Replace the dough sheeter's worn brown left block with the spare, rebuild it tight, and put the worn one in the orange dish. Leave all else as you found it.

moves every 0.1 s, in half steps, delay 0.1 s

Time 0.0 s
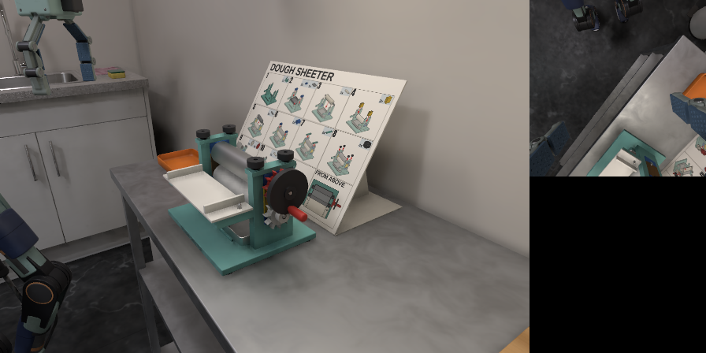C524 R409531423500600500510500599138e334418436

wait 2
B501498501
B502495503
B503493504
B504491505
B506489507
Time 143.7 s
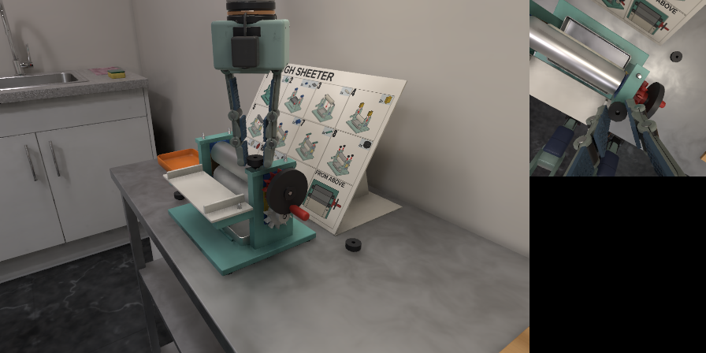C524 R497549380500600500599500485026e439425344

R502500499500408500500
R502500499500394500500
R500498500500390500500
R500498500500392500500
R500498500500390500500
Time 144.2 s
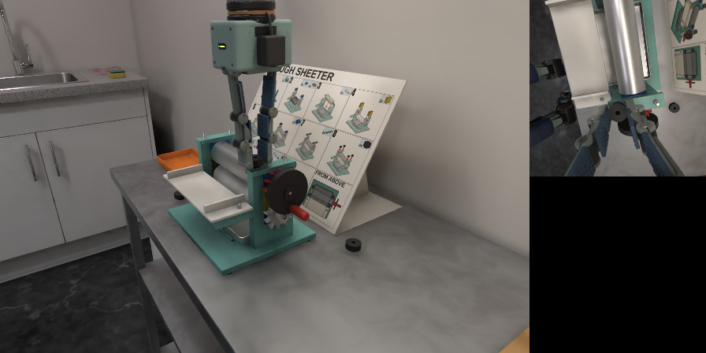C524 R497549380500600500572500569024e442424341

R500498500500392500500
R500498500500392500500
R500498500500388500500
R500498500500388500500
R500498500502392499500
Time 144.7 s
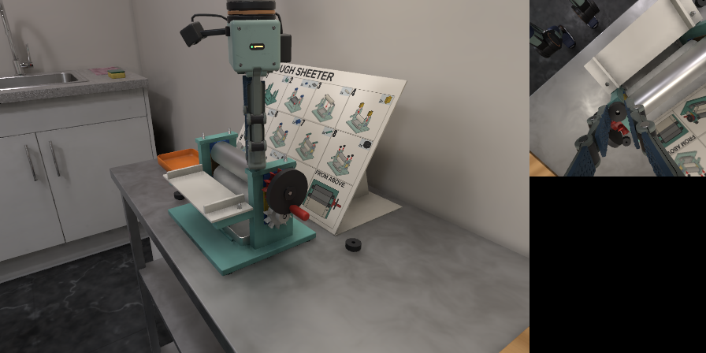C524 R497549380500600500476500597024e445424337

R500496500502388499500
R500496500500390500500
R500496500500390500500
R500496500502390499500
R500496500502392499500
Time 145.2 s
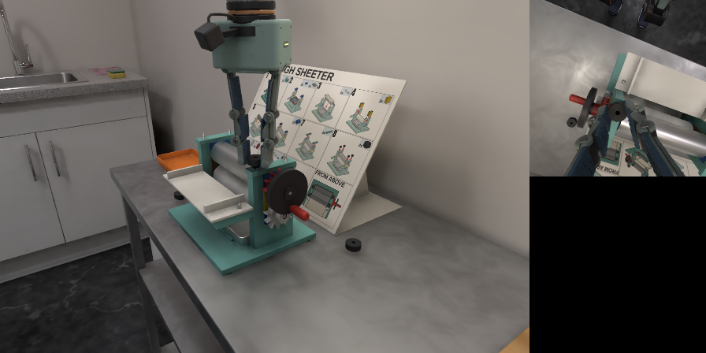C524 R498549380500600500404500527024e448424333

R500496500502392499500
R500496500502392499500
R500496500502390499500
R500494500502392499500
R500494500502388499500
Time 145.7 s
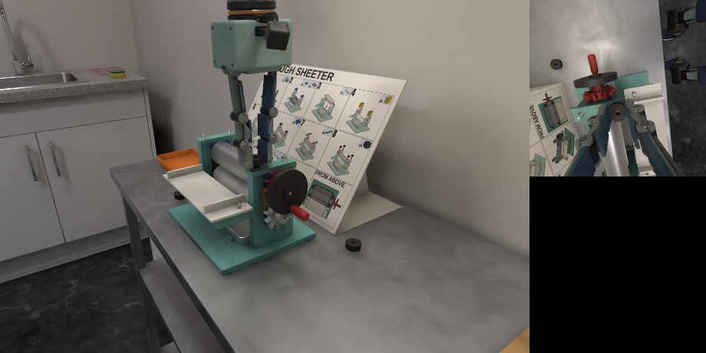C524 R498549380500600500428500431024e452424329

R500494500502392499500
R500494500502392499500
R499500498500390500500
R499502498500396500500
R500500500500438500500
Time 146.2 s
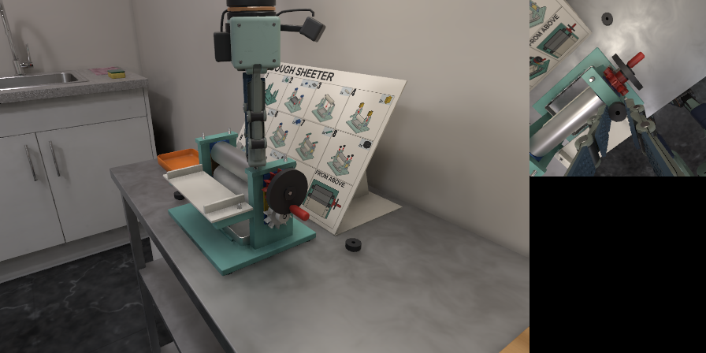C524 R498548380500600500532500405024e456426323

hold
hold
R498500501500500500500
R499498498
R500488496
R501478490500506500500
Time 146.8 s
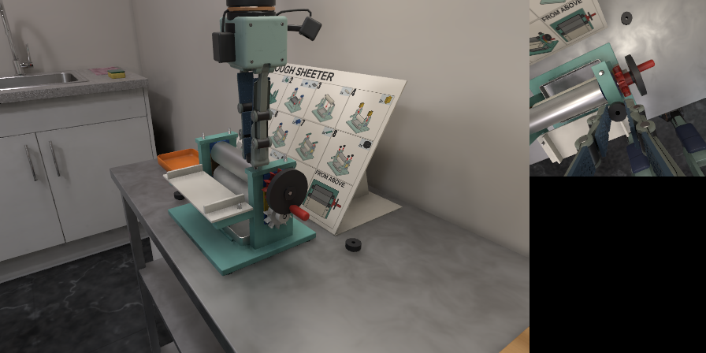C524 R498548380500600500541500409024e456425322

R503474469500528500500
R504478445500556500500
R504492426500580500500
R507506415499594503500
R508526420499598503500
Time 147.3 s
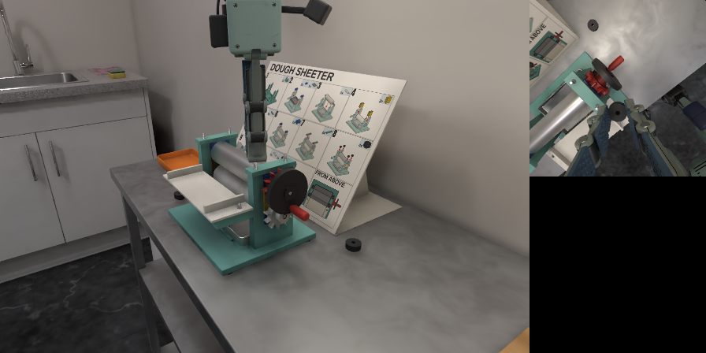C524 R498543368501600501502501400024e447421318

R508548424498602501500
R507566443497602499500
R508578461500602500500
R509586483500602500500
R508590498500602500500
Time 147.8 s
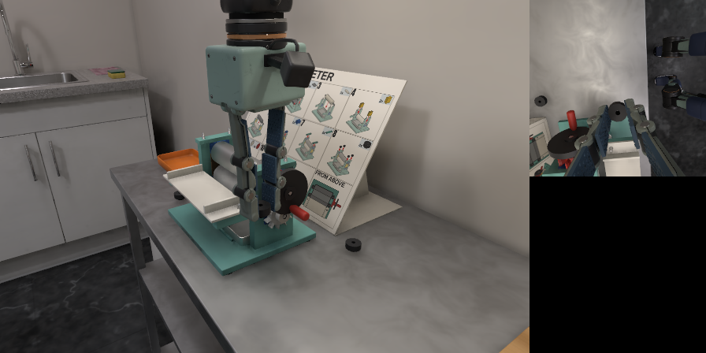C524 R500557351500600501420500440024e451422318

R506588503497600499500
R504586503499598498500
R502580503499588498500
R501566502500566500500
R500552500500540500500
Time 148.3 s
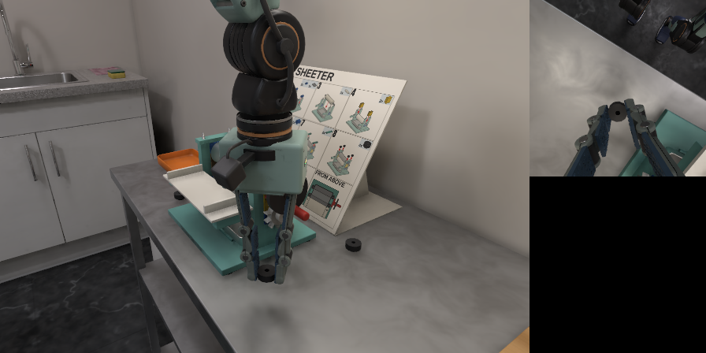C524 R501582351500600500404500528024e466433332

R500534500502518499500
R500516500
hold
hold
R500502500498500501540
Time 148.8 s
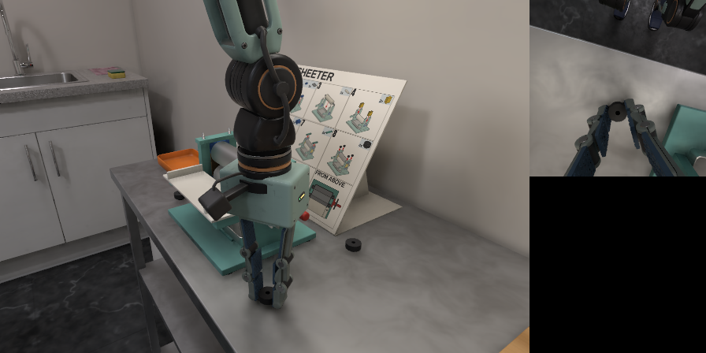C524 R501589351500600501411500546024e471438336

R500502500500500500540
R500502500500498500540
R499500498500498500540
R500500500500500500540
R500500500500500500538
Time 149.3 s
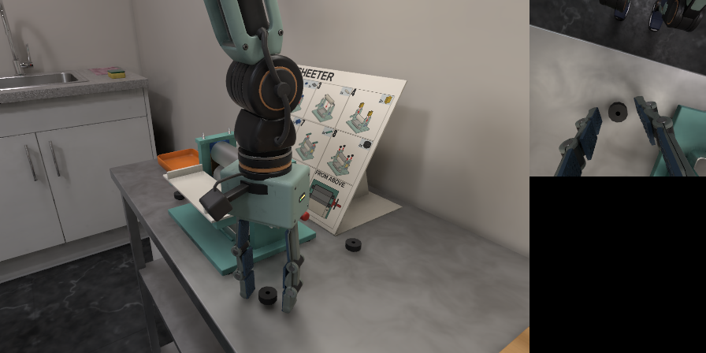C524 R501590351500600500411500545060e471439336

hold
hold
hold
hold
R500488500
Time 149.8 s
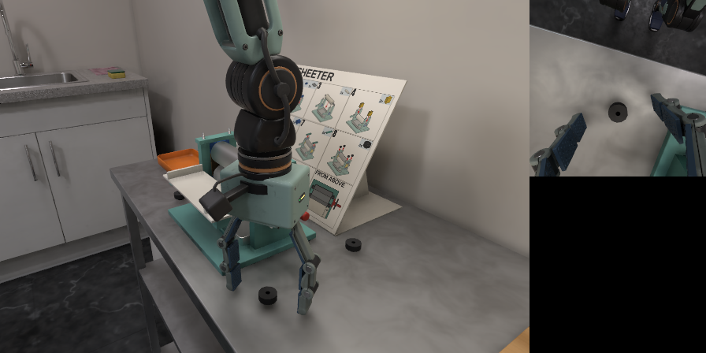C524 R501590351500600500411500545098e471439336

R500468500
R503442501
R505418502
R509404504
R513396511
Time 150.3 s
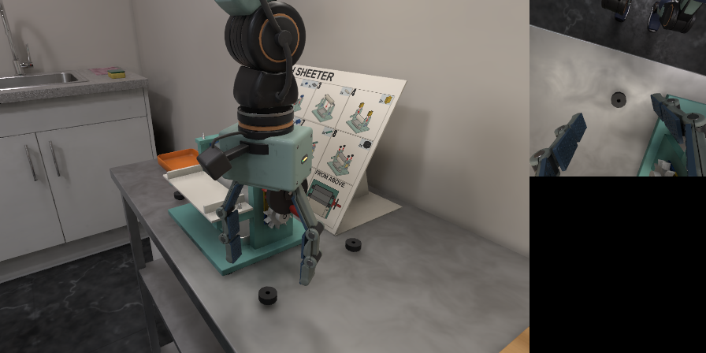C524 R502572351501600501411500545098e459428330

R514398524498486501500
R513402543498464501500
R507416565500436500500
R500436582500412500500
R496458594498402501500
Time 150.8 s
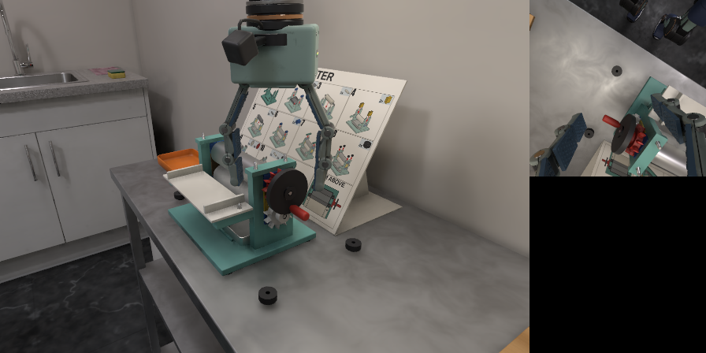C524 R505549362501600501401501512098e448422326

R491482599498402501500
R489500587501422502500
R491514558503454501500
R496516530502480499500
hold
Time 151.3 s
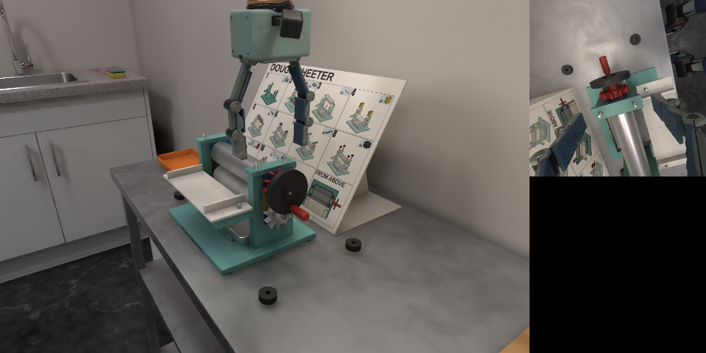C524 R504547383500600500416500446098e454426332

R499502503
hold
hold
R502512499
R500524500
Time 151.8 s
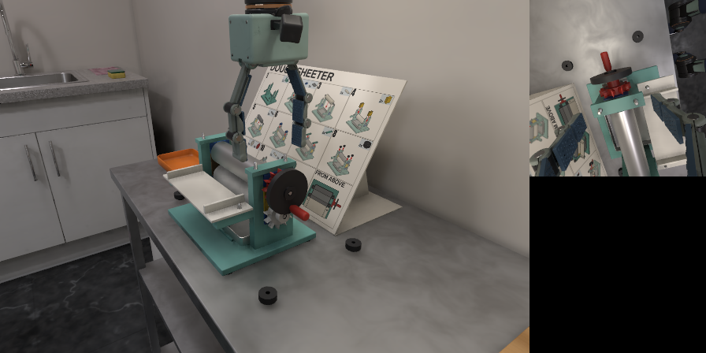C524 R504548384500600500416501446098e454426332

R500530500
R499526498
R499514498
hold
hold
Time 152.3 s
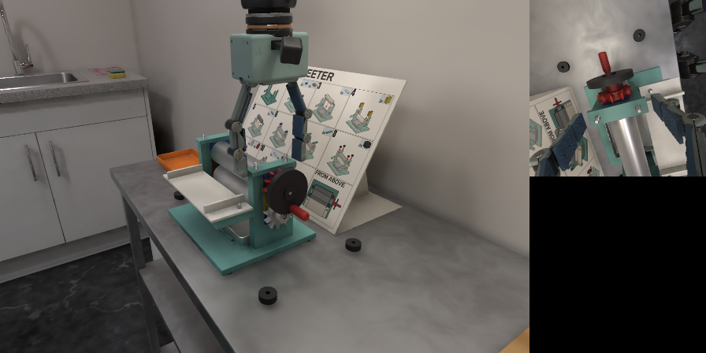C524 R504554384500600500416500446098e457428334

R500500500498500501460
R500500500498500501460
R500500500500500500460
R498500501500500500460
R498500501500500500490
R500500500500500500490
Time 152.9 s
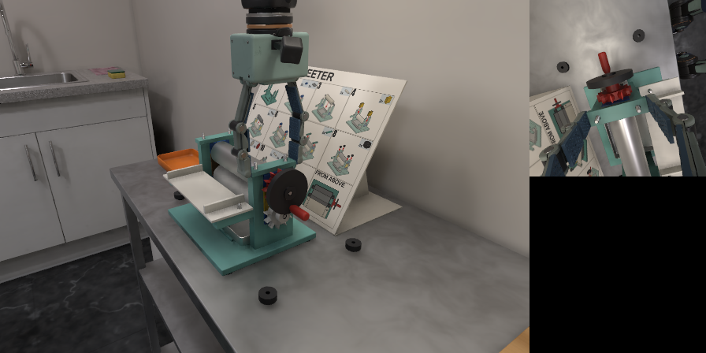C524 R503554384500600500416500446084e457428334

R500498500500500500490
R500486500
R502470499
R505464497
R511464491500498500500
